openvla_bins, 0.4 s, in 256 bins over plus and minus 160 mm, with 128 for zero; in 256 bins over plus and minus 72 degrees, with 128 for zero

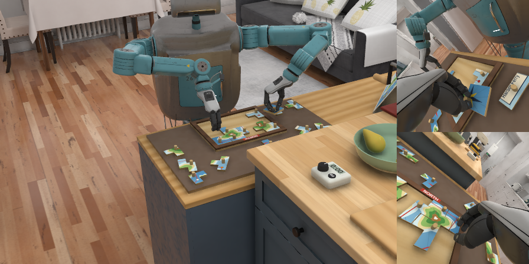R 60 -24 1918, 8 86 50, 24 47 -85, 15, tips 15 34 124, 24 66 125, 6 63 125. L 303 -97 2009, 7 87 48, 99 -12 7, 4, tips 15 -35 124, 25 -55 125, 6 -53 126. Base. Camera 968, -6 -88 -48

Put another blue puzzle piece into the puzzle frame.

99 137 116 125 86 106 48 128 126 128 128 126 128 128 128 128 58 134 126 126 88 106 0 128 128 128 128 128 128 128 128 128 128 128 128
